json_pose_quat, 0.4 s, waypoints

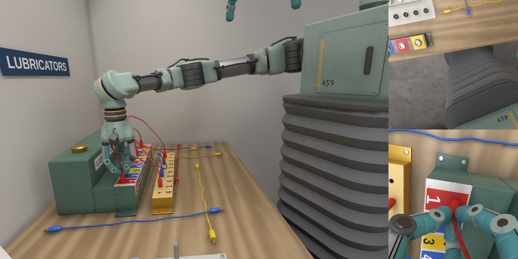R 644 -276 123, -1 0 -100, 76 -65 -1, 3, tips 0 -10 147, 9 6 146, -6 4 146. L 382 -23 519, 0 0 -100, 0 -100 0, 142, tips 0 82 147, 71 -41 147, -71 -41 147. Base. Camera 688 376 384, -39 -89 -23, -91 40 -3
{"right": {"position": [0.644, -0.276, 0.123], "rotation": [0.002, -0.908, -0.420, 0.002], "gripper": 0.003, "thumb": [0.000, -0.010, 0.147], "index": [0.009, 0.006, 0.146], "middle": [-0.006, 0.004, 0.146]}, "left": {"position": [0.382, -0.023, 0.519], "rotation": [0.001, -1.000, 0.000, 0.001], "gripper": 0.142, "thumb": [0.000, 0.082, 0.147], "index": [0.071, -0.041, 0.147], "middle": [-0.071, -0.041, 0.147]}, "base": [0.000, 0.000, 0.000]}

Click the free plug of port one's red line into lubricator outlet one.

{"right": {"position": [0.643, -0.277, 0.124], "gripper": 0.018, "thumb": [0.000, -0.019, 0.146], "index": [0.016, 0.009, 0.146], "middle": [-0.016, 0.009, 0.146]}, "left": {"position": [0.382, -0.022, 0.518], "rotation": [0.000, -1.000, 0.000, 0.001]}}
